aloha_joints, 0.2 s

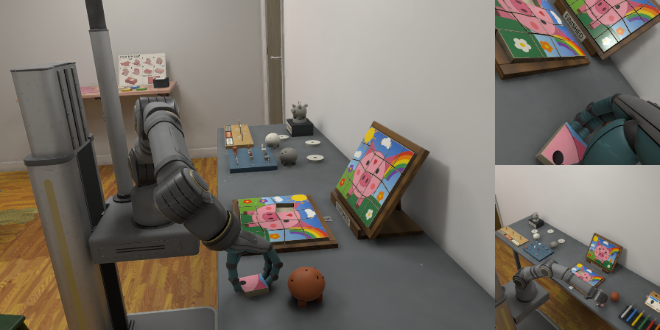R joints 70 44 -8 62 43 80 -102, 294 -450 16, -1 1 -100, 96 28 0, 41, tips 13 12 105, 20 66 105, 5 65 105. Torso joints 349. Base. Camera 261 -997 420, 6 94 -33, 100 -8 -5
[1.217, 0.763, -0.141, 1.090, 0.753, 1.396, -1.781, 0.51, 0.013, 0.012, 0.105, 0.020, 0.066, 0.105, 0.005, 0.065, 0.105, 0.349, 0.000, 0.000, 0.000]

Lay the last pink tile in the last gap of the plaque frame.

[1.216, 0.752, -0.143, 1.072, 0.750, 1.417, -1.763, 0.31, 0.014, 0.020, 0.104, 0.019, 0.060, 0.104, 0.005, 0.060, 0.105, 0.349, 0.000, 0.000, 0.000]
